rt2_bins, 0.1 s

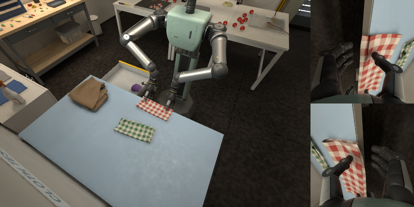R 535 -96 800, 53 1 -85, -85 -2 -53, 46, tips 0 -33 145, 23 30 146, 0 31 147, -23 31 147. L 531 107 800, 53 1 -85, 85 1 53, 45, tips 0 33 145, 23 -31 146, 0 -30 147, -23 -30 147. Base. Camera 1213 371 1824, -52 -30 -80, -50 87 0

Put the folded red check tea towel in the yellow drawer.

0 127 128 127 128 116 129 164 128 128 128 128 128 128 128 128 128 128 128 128 127 128 126 128 116 128 166 128 128 128 128 128 128 128 128 128 128 128 128 128 128 128
